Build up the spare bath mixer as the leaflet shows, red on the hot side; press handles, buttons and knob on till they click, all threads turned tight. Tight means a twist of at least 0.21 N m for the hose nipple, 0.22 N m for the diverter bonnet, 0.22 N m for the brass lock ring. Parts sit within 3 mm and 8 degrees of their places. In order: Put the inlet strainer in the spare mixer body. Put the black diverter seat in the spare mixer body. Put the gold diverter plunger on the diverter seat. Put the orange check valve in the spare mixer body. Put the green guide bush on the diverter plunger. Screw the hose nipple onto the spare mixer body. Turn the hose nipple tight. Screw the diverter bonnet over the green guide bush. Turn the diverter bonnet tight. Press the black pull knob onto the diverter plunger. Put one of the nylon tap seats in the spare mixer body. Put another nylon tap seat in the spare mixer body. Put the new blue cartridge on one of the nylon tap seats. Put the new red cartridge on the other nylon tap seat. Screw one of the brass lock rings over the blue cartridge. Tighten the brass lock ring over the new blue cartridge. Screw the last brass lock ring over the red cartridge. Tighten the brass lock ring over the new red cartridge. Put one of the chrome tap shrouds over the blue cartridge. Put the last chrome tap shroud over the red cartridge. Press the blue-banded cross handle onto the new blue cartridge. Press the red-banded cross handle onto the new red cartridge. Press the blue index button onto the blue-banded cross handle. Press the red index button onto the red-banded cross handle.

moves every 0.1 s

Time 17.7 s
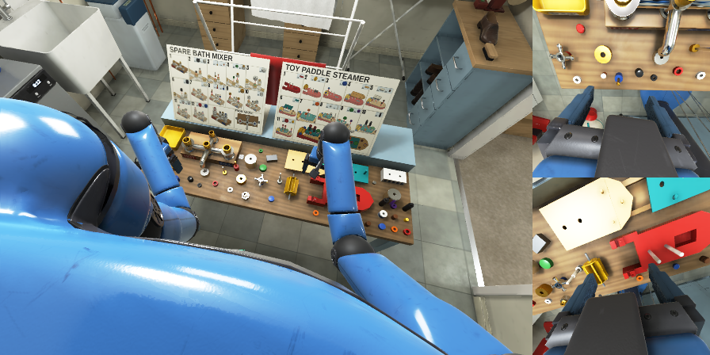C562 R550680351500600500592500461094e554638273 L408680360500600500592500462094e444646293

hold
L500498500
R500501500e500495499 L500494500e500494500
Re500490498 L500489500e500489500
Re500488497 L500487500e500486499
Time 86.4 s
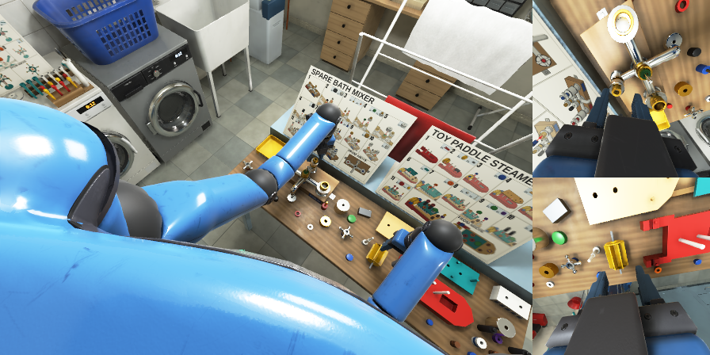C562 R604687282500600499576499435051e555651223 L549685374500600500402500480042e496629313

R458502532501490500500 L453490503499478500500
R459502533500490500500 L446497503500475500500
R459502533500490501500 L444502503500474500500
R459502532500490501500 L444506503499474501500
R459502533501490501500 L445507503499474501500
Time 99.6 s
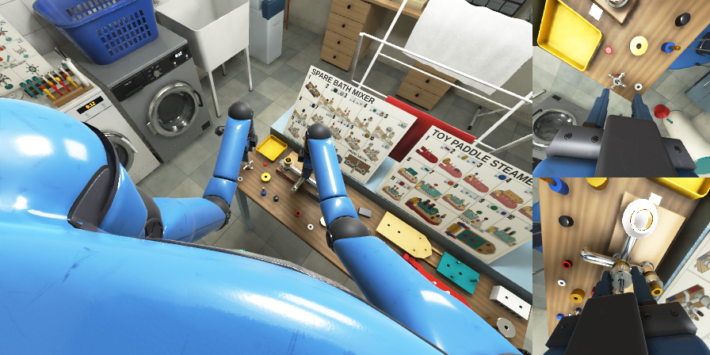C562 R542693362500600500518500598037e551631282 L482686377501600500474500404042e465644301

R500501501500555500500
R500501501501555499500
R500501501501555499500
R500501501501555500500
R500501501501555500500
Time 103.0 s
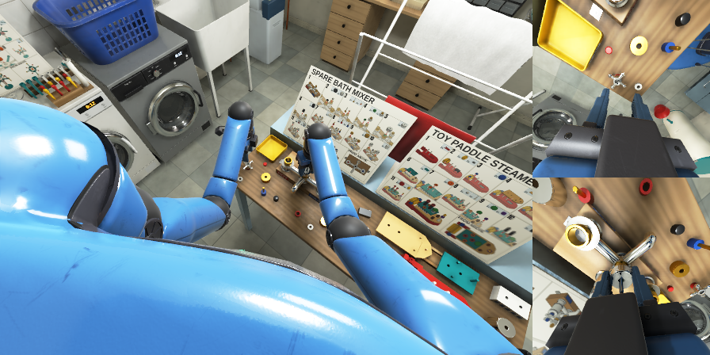C562 R542693362500600500404499471045e551631282 L482686377501600500474500404042e465644301

hold
R500500500500494500500
R500500500500473500500
R501500500500452500500
R501500500501444500500
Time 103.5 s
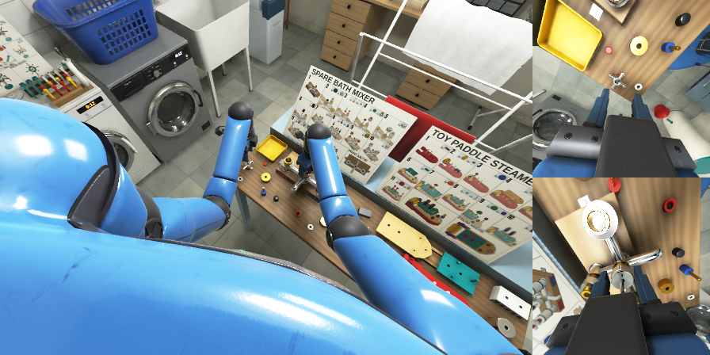C562 R542693362500600499423499437045e551631282 L482686377501600500474500404042e465644301

R500500499501443500500
R500500499500442500500
R500500500500442500500
R500500500500443501500
R500500500500442500500
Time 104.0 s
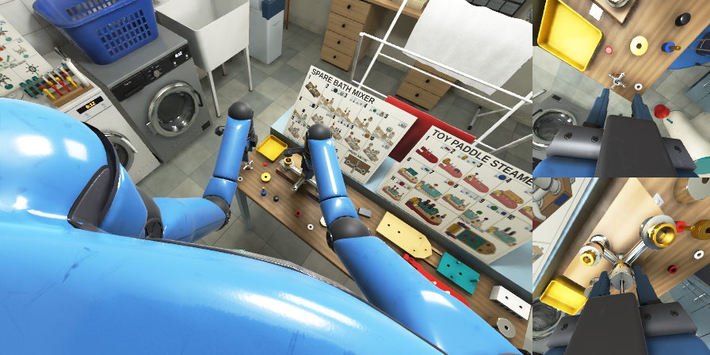C562 R542694362499600500532500405045e551631282 L482686377501600500474500404042e465644301

R500500500500442500500
R499500499500442500500
R500499499500443500500
R500499500500443500500
R500500500500442500500
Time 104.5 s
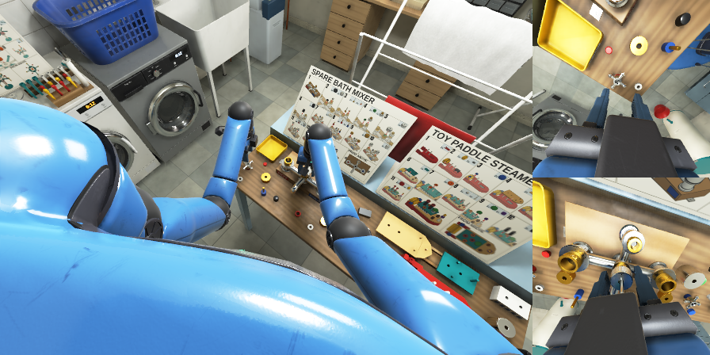C562 R542693362499600500599501487045e551631282 L482686377501600500474500404042e465644301

R500500500500442500500
R500500500500442500500
R500499500500442500500
R500499499500442500500
R500500499500442500500
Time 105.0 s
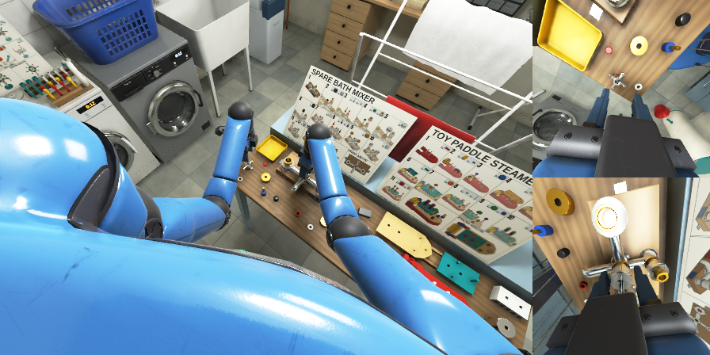C562 R542693362499600499555501583045e551631282 L482686377501600500474500404042e465644301

R500500500500443500500
R500500500500443500500
R500500500500442500500
R500500500500448500500
R500499500500469500500
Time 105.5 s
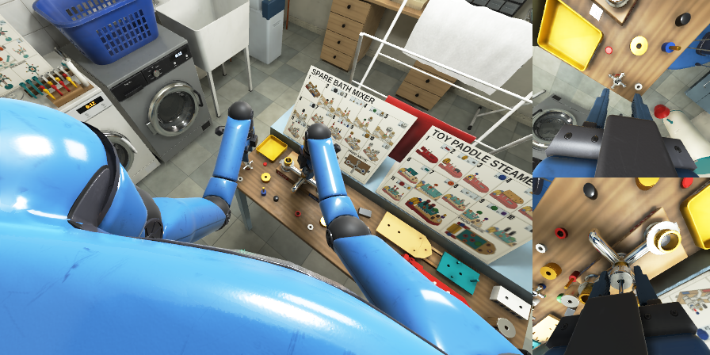C562 R542694362500600499459501591045e551631282 L482686377501600500474500404042e465644301

hold
hold
R500500500500500500481
hold
hold
hold
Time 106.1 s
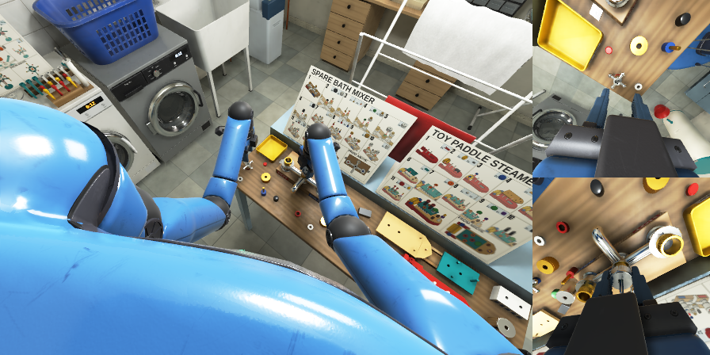C562 R542694362500600499455501589036e551631283 L482686377501600500474500404042e465644301

hold
R500499500500515500500
R500499500500536500500
R500499500501549500500
R500499500501553500500
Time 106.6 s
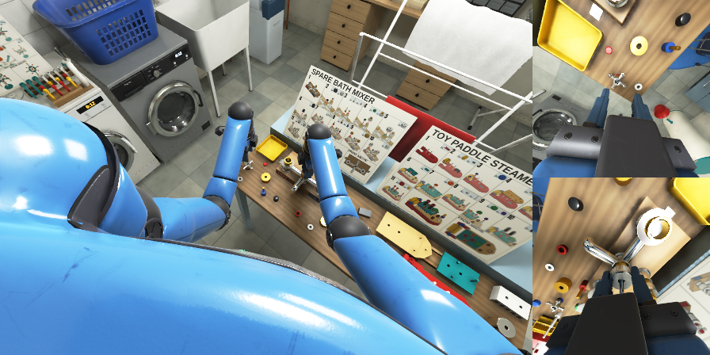C562 R542694361500600499500501600036e551631282 L482686377501600500474500404042e465644301

R500499501500553499500
R500500501500553499500
R500500501501553499500
R500500501501553499500
R500500501501553499500
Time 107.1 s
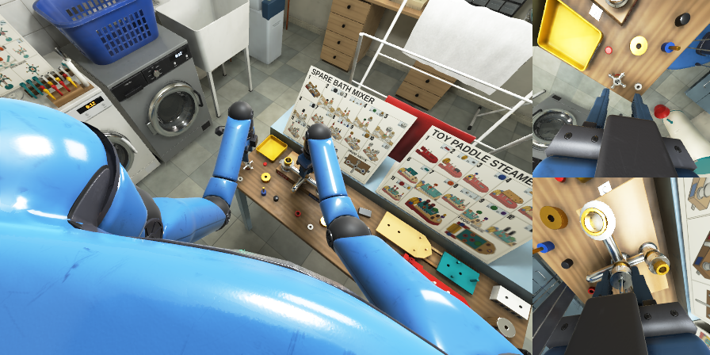C562 R542694361499600499585501552036e551631283 L482686377501600500474500404042e465644301

R500500501501553499500
R500500502501553499500
R501500502500553498500
R501500502500553498500
R501500501500553498500
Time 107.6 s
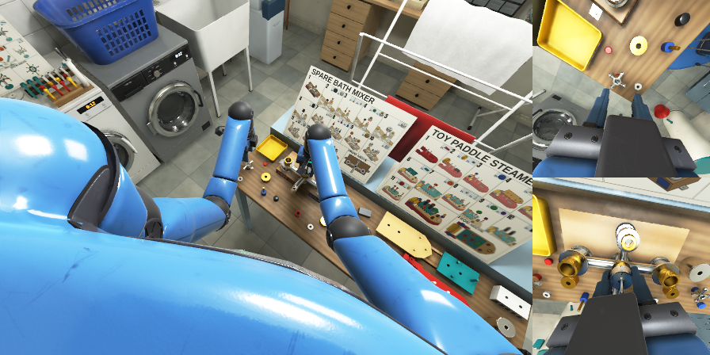C562 R542694362499600499593500464036e551631283 L482686377501600500474500404042e465644301

R501500501500553499500
R501500501500553499500
R501500501500553498500
R501500501500553498500
R502500501500553499500
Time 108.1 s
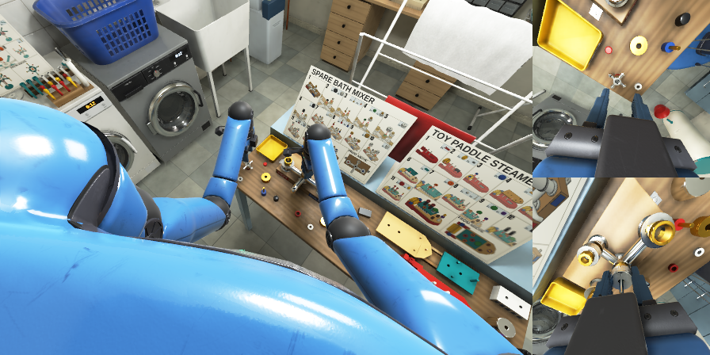C562 R542694362500600500519500402036e551631282 L482686377501600500474500404042e465644301

R502500501500553499500
R502500500500553499500
R501500500500553499500
R501500500500544499500
R501500500500529499500
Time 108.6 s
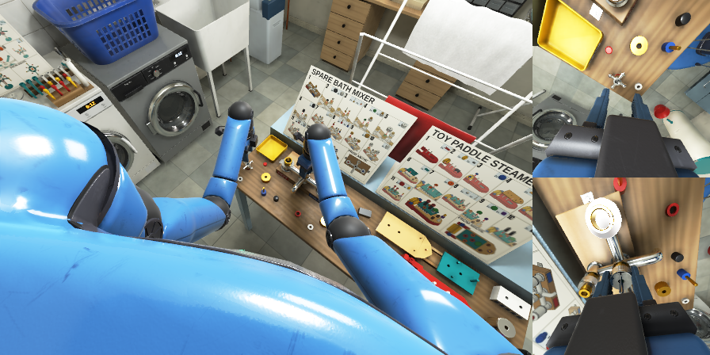C562 R542694362500600499428499431036e551631282 L482686377501600500474500404042e465644301

R501500500500520499500
R501500500500518499500
R501500500500517499500
R501500500500517499500
R501500500500513499500
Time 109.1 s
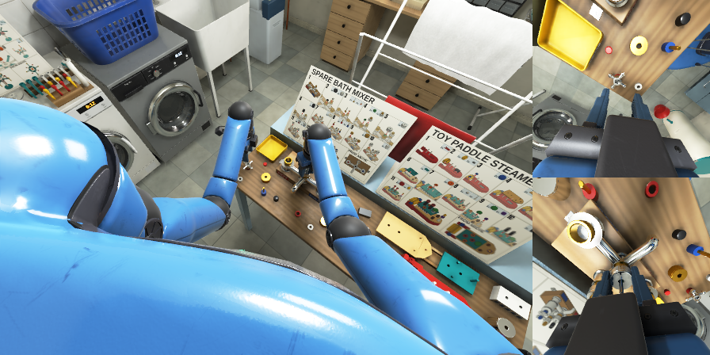C562 R542694362500600499406499467036e551631282 L482686377501600500474500404042e465644301

hold
hold
R501500500500500499510
R501500500500500499509
hold
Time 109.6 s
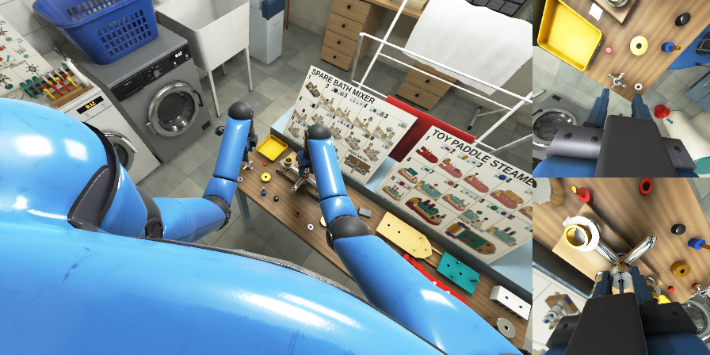C562 R542694362500600500404500472044e551631282 L482686377501600500474500404042e465644301

hold
hold
R500499499500484500500
R500499499500461500500
R500500500500447500500
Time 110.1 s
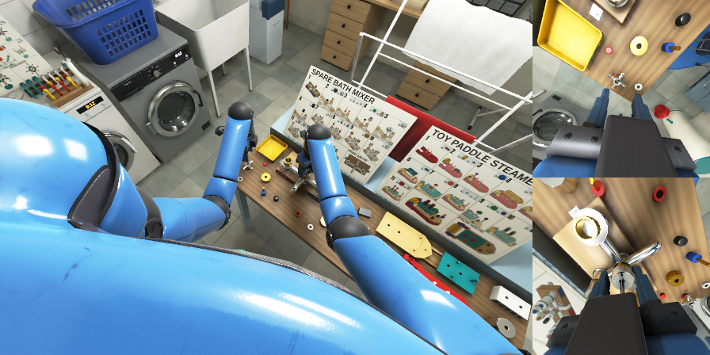C562 R542694362500600500411500454045e551631282 L482686377501600500474500404042e465644301

R500500500500443500500
R500500500500442500500
R500500500500442500500
R499499500500442500500
R499499500500443501500
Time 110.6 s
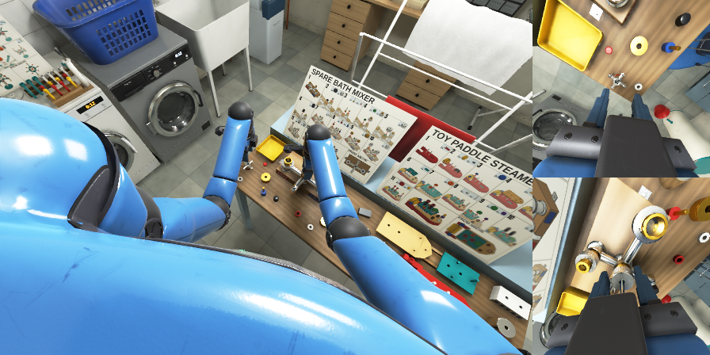C562 R542694362500600500511500401045e551631282 L482686377501600500474500404042e465644301

R500500499500442501500
R501500499500442500500
R500500500500443500500
R499499500500443500500
R500499500500442500500
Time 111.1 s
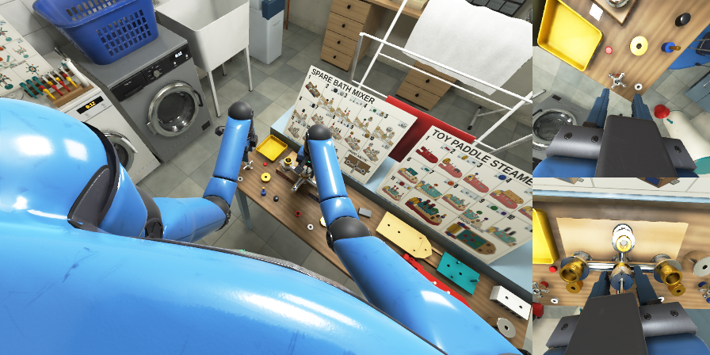C562 R542694362499600500594501465045e551631282 L482686377501600500474500404042e465644301

R500500500500442500500
R500500500500443501500
R500500499500442501500
R500500499500442500500
R500500500500442500500
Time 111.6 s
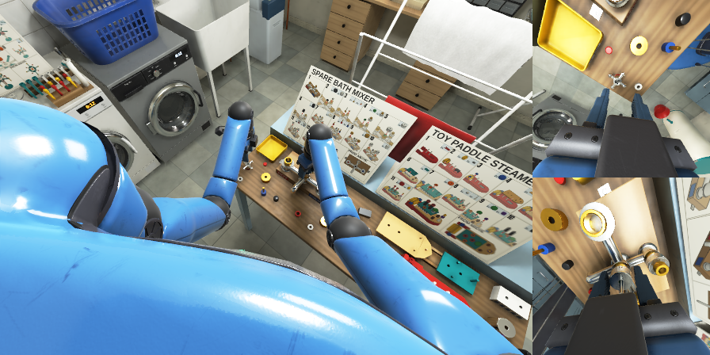C562 R542694362498600499573502568045e551631282 L482686377501600500474500404042e465644301

R500499500501443500500
R500499500501443500500
R500500499500442500500
R500500500500442500500
R500499500500458500500
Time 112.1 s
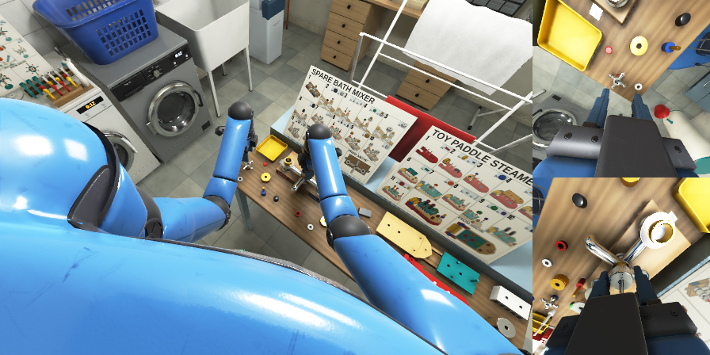C562 R542694362499600499471501596045e551631283 L482686377501600500474500404042e465644301

R500499500500482500500
hold
hold
R500500500500500500481
hold
hold
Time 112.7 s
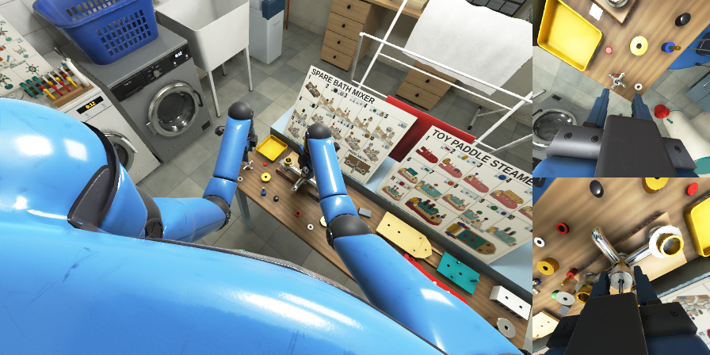C562 R542694362499600498456501590039e551630283 L482686377501600500474500404042e465644301

hold
R500499500
hold
R500499500500505500500
R500499500500525500500
R500499500500544500500
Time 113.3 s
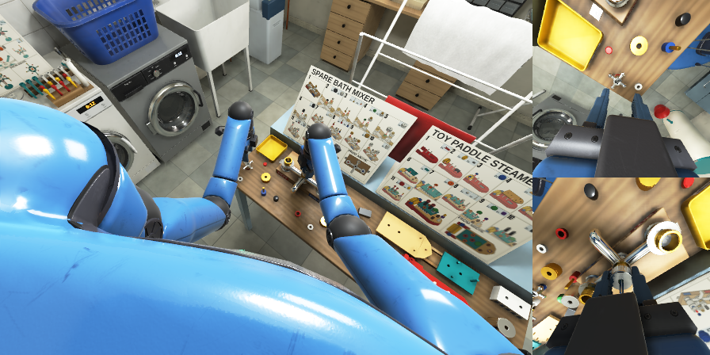C562 R542694361499600498464501593037e551631283 L482686377501600500474500404042e465644301

R500499500500552499500
R500499500500553499500
R500499500500552499500
R500499501499553499500
R500499501499553499500
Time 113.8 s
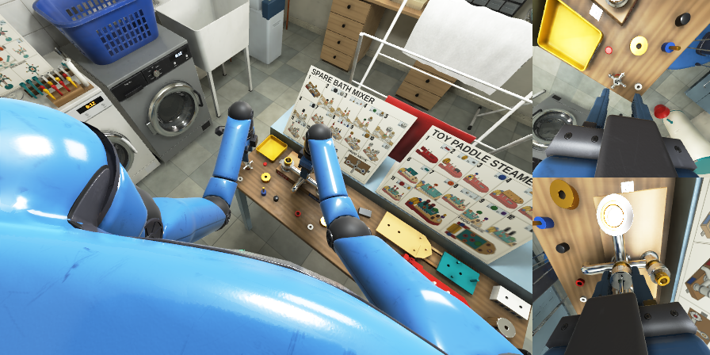C562 R542694361499600499566501575037e551631283 L482686377501600500474500404042e465644301

R500499501499553499500
R500499501499553499500
R500499501500553499500
R500499501500552499500
R501499501500553498500
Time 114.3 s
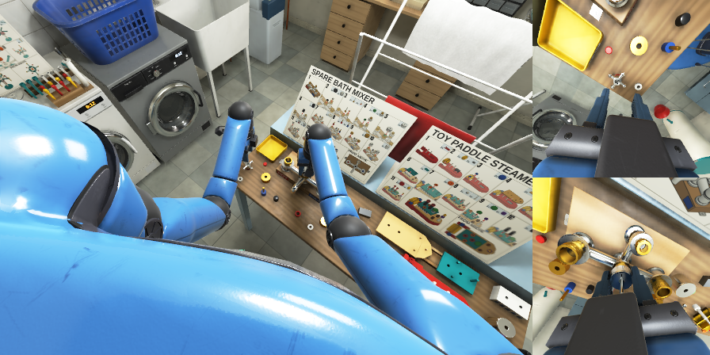C562 R542694361499600498599501484036e551631283 L482686377501600500474500404042e465644301

R501499501500553498500
R501499501500553498500
R501499501500553498500
R501499501499553498500
R501499501499553498500
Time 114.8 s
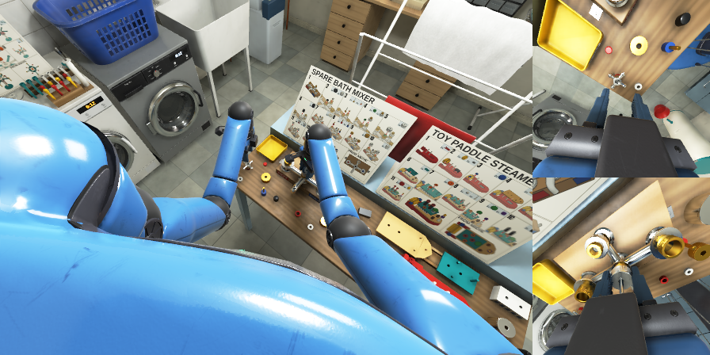C562 R542694361499600499538499408036e551631283 L482686377501600500474500404042e465644301

R501499501499553498500
R502499500499553498500
R502499500499553498500
R501499500498553499500
R501499500499553499500
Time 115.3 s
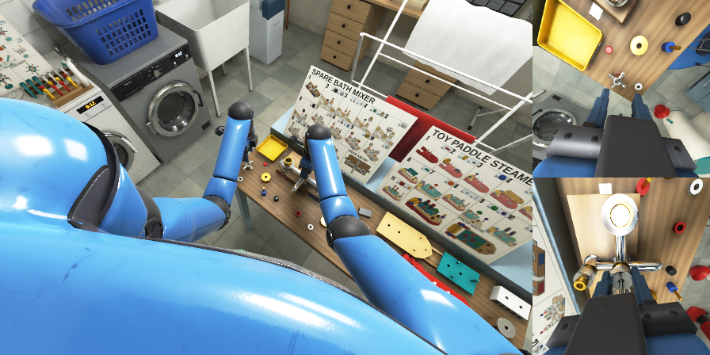C562 R542694361499600499450499413036e551631282 L482686377501600500474500404042e465644301

R501499500499553499500
R501499500499547499500
R501499500499528500500
R501499499499509500500
hold
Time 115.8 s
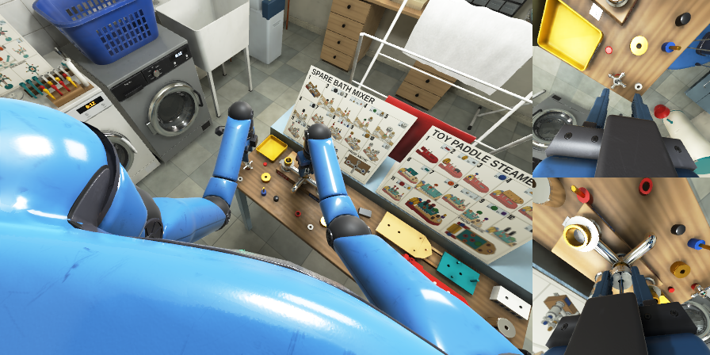C562 R542694362499600499404499472036e551631283 L482686377501600500474500404042e465644301

hold
R501499499500500500510
R501499499500500500508
hold
hold
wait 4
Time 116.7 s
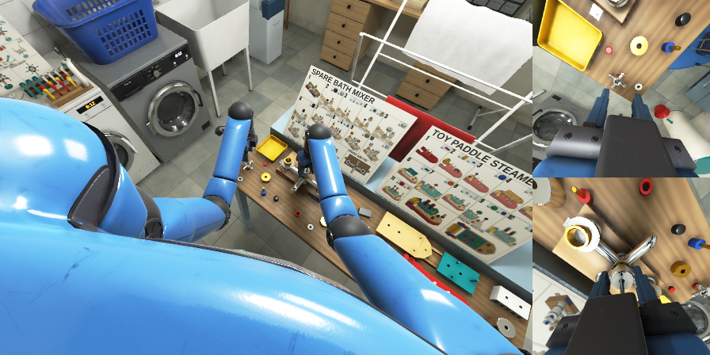C562 R542694362499600499404499472044e551631283 L482686377501600500474500404042e465644301

R500500500500494500500
R499500500500473500500
R499500500500452501500
R500500500500444501500
R500500500500442501500
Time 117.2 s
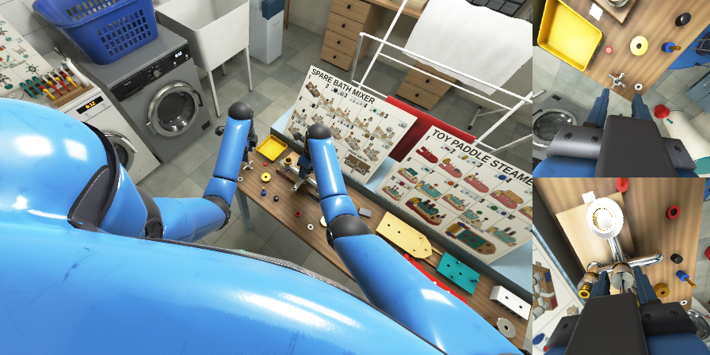C562 R542694362499600498438498422044e551630283 L482686377501600500474500404042e465644300

R500499500500442501500
R500499500501442501500
R500500499501443501500
R500500499500443501500
R500500500500442500500
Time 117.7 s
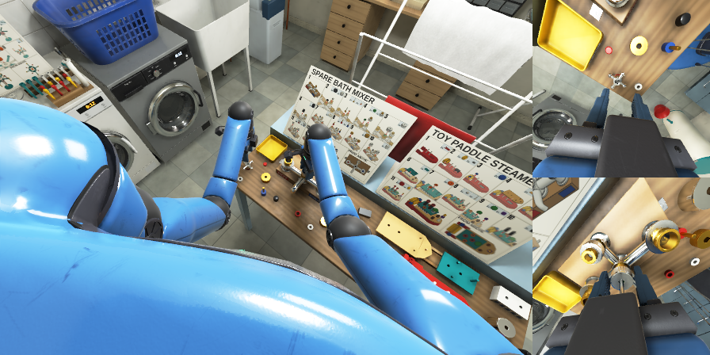C562 R542694361499600499532499405044e551631283 L482686377501600500474500404042e465644301

R500500500500442500500
R500500500500443501500
R500499500500443501500
R500499500501442501500
R500500499500442501500
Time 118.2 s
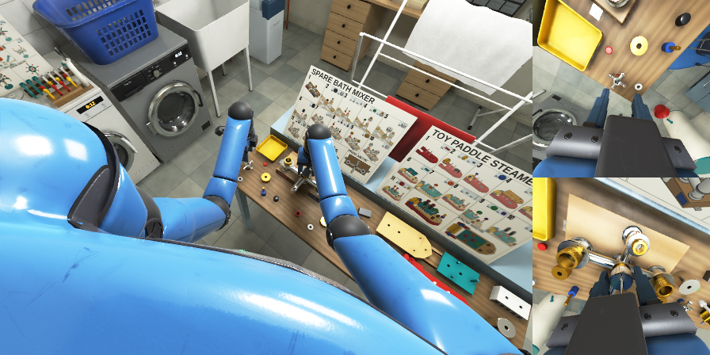C562 R542694362499600499600501497044e551631283 L482686377501600500474500404042e465644301

R500500499500442501500
R500499500500443501500
R500499500501443501500
R500500500501442501500
R500500500500442500500
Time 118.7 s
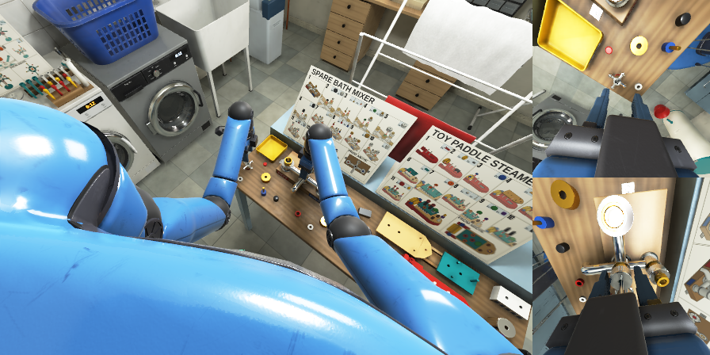C562 R542694362498600499547502588044e551631283 L482686377501600500474500404042e465644301

R500500500500442500500
R500499500501443501500
R500499499501448501500
R500500499500469500500
hold
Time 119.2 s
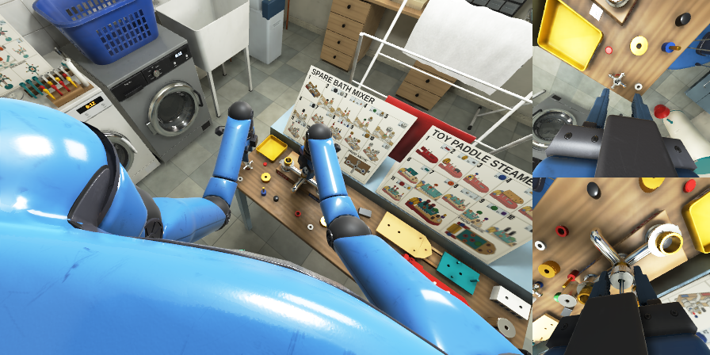C562 R542694361499600499457501590044e551631283 L482686377501600500474500404042e465644301

R500500500500499500500
hold
R500499500500500500481
hold
hold
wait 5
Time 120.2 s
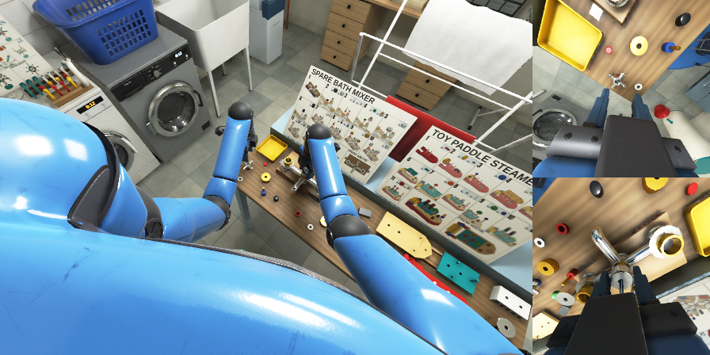C562 R542694361499600498456501590037e551631283 L482686377501600500474500404042e465644301

hold
hold
R500500500500505500500
R500500500500523500500
R500500500500541500500
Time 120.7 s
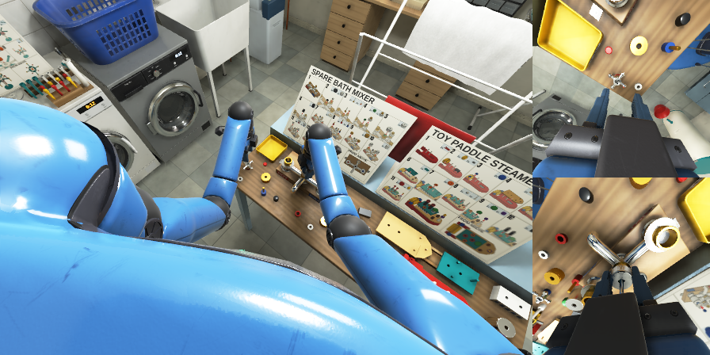C562 R542694362499600499479501598037e551631283 L482686377501600500474500404042e465644301

R500500500500548499500
R500500500500550499500
R500500500499549499500
R500500501499549499500
R500500501499549499500
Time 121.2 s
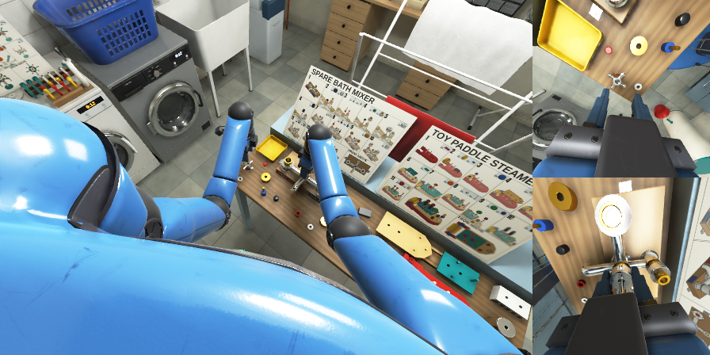C562 R542694362499600499567501574037e551631283 L482686377501600500474500404042e465644301

R500500501499550499500
R500500501499550499500
R500500501500549499500
R500500501500549499500
R500500501500550499500
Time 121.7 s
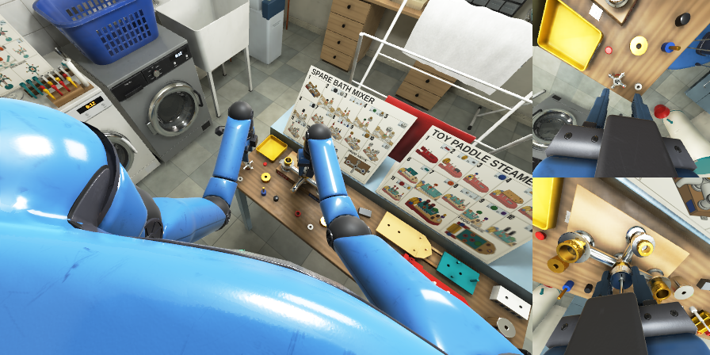C562 R542694361499600498599501488037e551631283 L482686377501600500474500404042e465644301

R501500501500550499500
R501500501500549498500
R501500501499549498500
R501500501499549498500
R501500501499549498500
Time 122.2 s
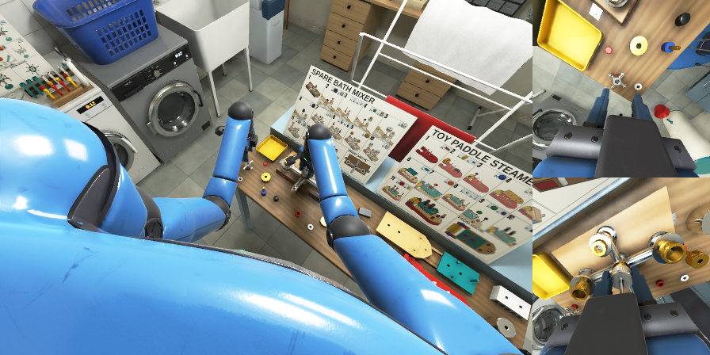C562 R542694362499600499549500413037e551631283 L482686377501600500474500404042e465644301

R501500501499549498500
R501500501499550499500
R501500500499548499500
R501500500499538499500
R501500500498529499500
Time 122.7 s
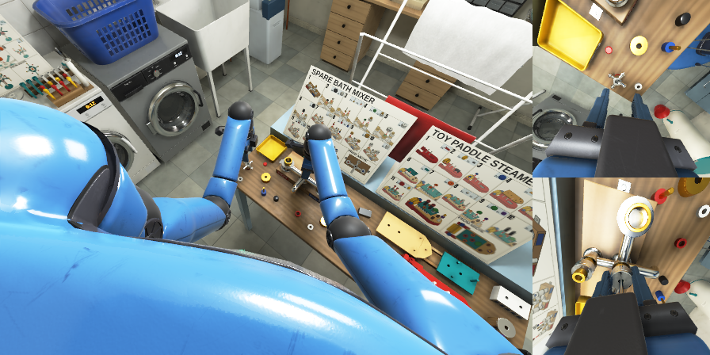C562 R542694362499600499473499404037e551631282 L482686377501600500474500404042e465644301

R501500500498525499500
R500500500499523500500
R500500501500514500500
hold
hold
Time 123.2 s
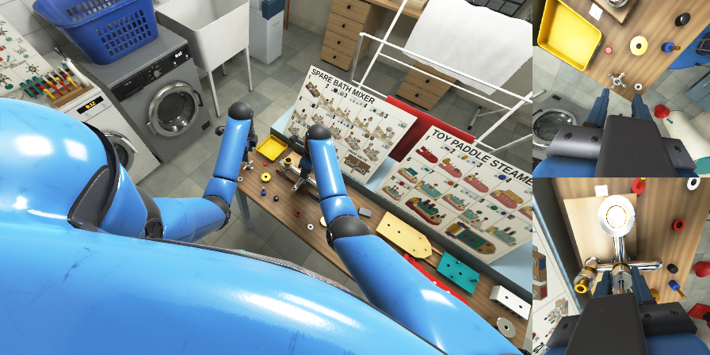C562 R542694362499600499445499416036e551631283 L482686377501600500474500404042e465644301

R500500500499511500500
R500500500499521500500
R500500500499516500500
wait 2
R501500500499502500512 L500500500500500500493
hold
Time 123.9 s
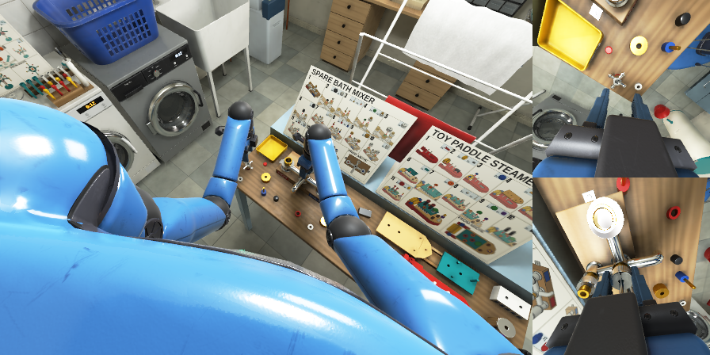C562 R542694362499600499431499428036e551631283 L482686377501600500474500404042e465644301

hold
hold
R500500500
hold
R499497499 L501500498
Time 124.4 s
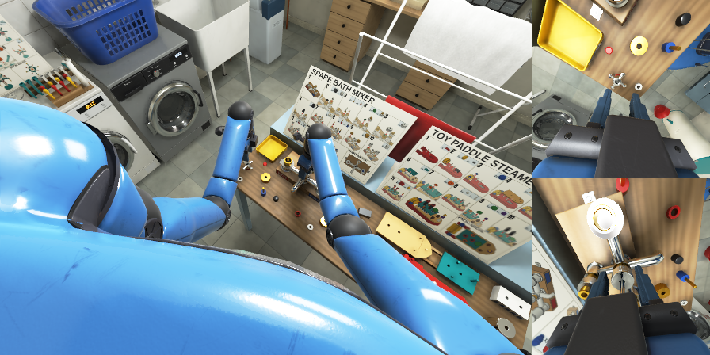C562 R542695361499600498430498429048e551630283 L482686377501600500474500404035e465644300

R501489498501500500500 L506502492500498500500
R504482495501498499500 L512505485500496501500
R514482482501494499500 L521509475500494501500
R524486469500489500500 L527512467500493500500
R528492460500487500500 L530513464500492500500
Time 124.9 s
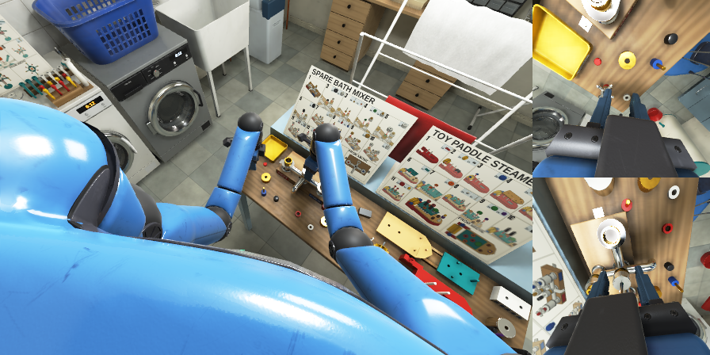C562 R548687354500600500436500423048e554636274 L491691366500600500482500402035e466647292

R527496456499486500500 L531514463500491500500
R523499453499484500500 L530516464500491500500
R518501452499484500500 L529519466500492499500
R513502450499484500500 L527523468500492499500
R509501449499484500500 L523526472500493500500
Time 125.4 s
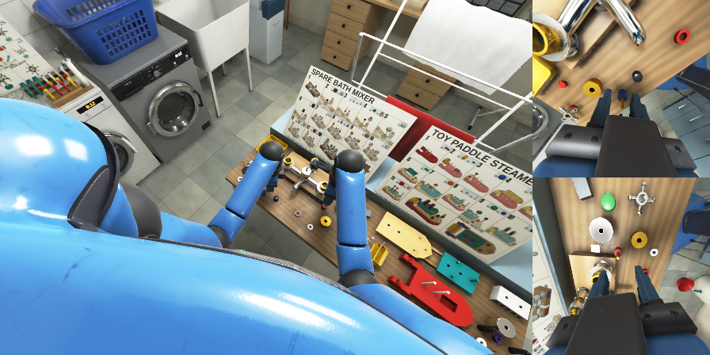C562 R559686329500600500461500408048e557647251 L507701347500600500499500400035e465650280

R504501449499484500500 L516523480500496500500
R500501449500485500500 L509517489500498499500
R496501449500486499500 L504510495
R492501453499486499500
R492500464499489500500
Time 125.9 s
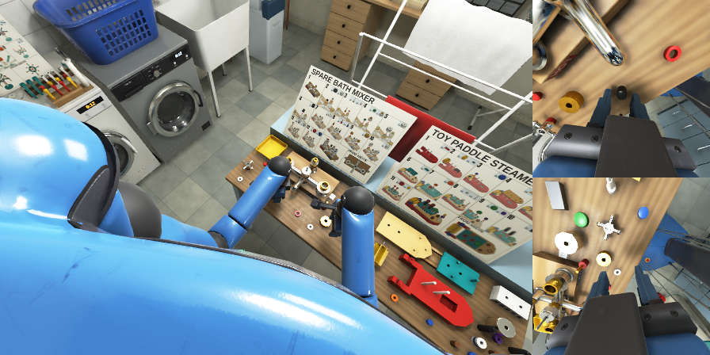C562 R559686302501600500489500401048e557651225 L512709342500600500503500400035e465650277

R494500476499493500500
R497501488
R499501497
hold
hold
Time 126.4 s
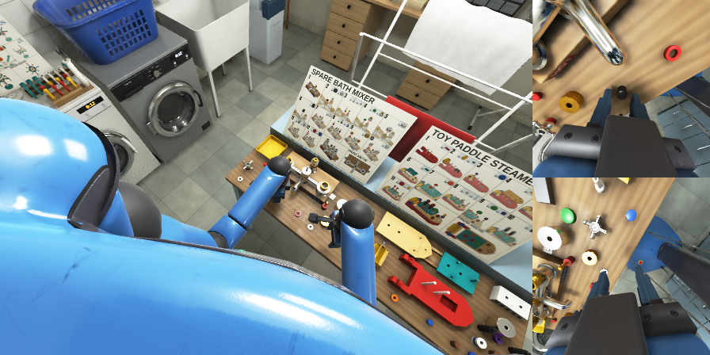C562 R557686295501600500495500400048e557651219 L512709342500600500503500400035e465650277

L499506500500499500500
L499512499
L499514499
L500513499
L500507500
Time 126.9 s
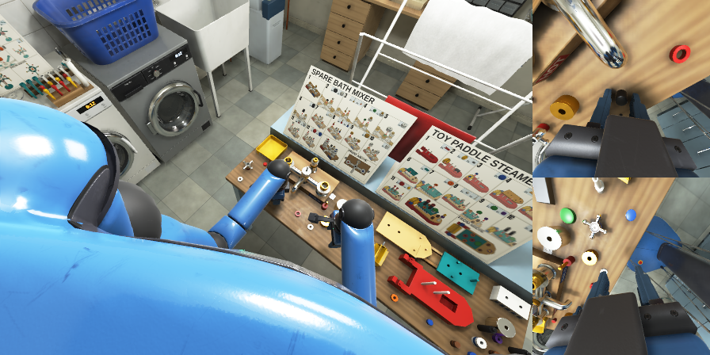C562 R557686295501600499495499400048e557651219 L512715341500600500504500400035e465650277

hold
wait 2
R500499500500500500487 L500500500500500500475
hold
R500500500
hold
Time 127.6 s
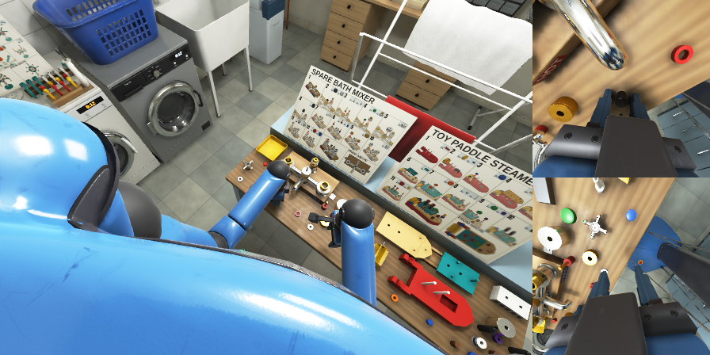C562 R557686295501600499495499400040e557651219 L512715341500600500504500400031e465650277

hold
hold
R498503502500497501500 L500493500
R494510507501492501500 L501482500
R490519514501485501500 L504471502
